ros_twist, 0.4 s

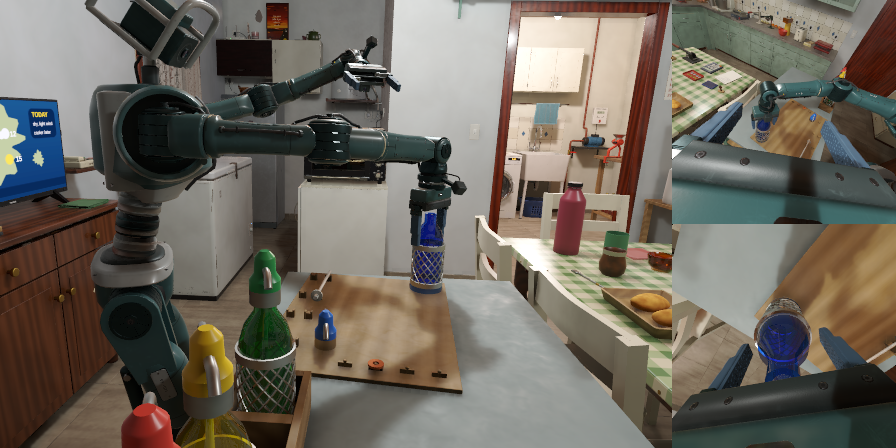R 632 -252 139, 0 0 -100, -91 -42 0, 94. L 596 -9 499, -4 -93 -37, -100 4 0, 110. Base. Camera 37 -1167 421, 35 91 -23, 93 -36 2

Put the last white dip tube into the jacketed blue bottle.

right_twist: {linear: {x: -0.100, y: 0.066, z: 0.152}, angular: {x: 0.24, y: 0.08, z: -0.47}}
right_gripper: {position: 0.094}
left_twist: {linear: {x: 0.000, y: 0.000, z: 0.000}, angular: {x: 0.00, y: 0.00, z: 0.00}}
left_gripper: {position: 0.110}
cmd_vel: {linear: {x: 0.000, y: 0.000}, angular: {z: 0.000}}
